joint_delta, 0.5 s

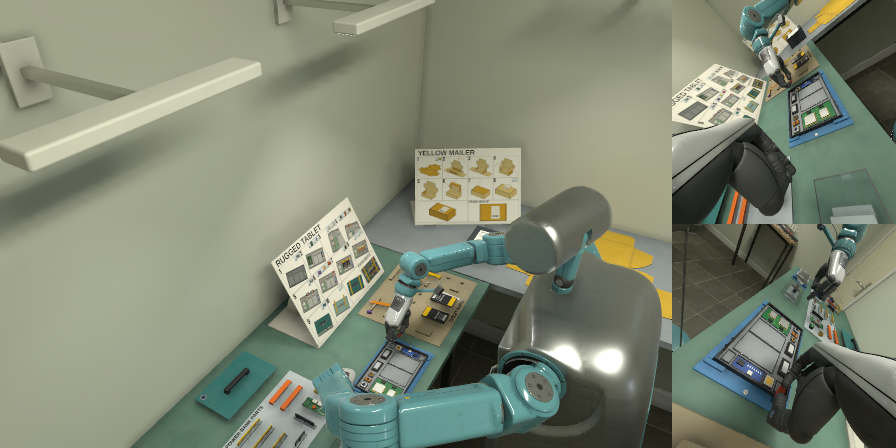R joints 63 35 -68 97 77 -66 -27, 467 -86 34, -2 -9 -100, 17 98 -9, 4, tips 18 32 107, 18 59 108, 7 44 63. L joints 122 53 -143 110 122 -20 -40, 457 219 71, 1 0 -100, -42 91 0, 0, tips 21 -44 80, 17 -47 124, 6 -43 74. Torso joints 292. Base. Camera 14 922 1145, 46 -70 -55, -84 -54 -2

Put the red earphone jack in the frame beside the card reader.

R503439488408539491364496t500504497i501494497m500500500 L499501501499501499498500t500500500i500500500m500500500
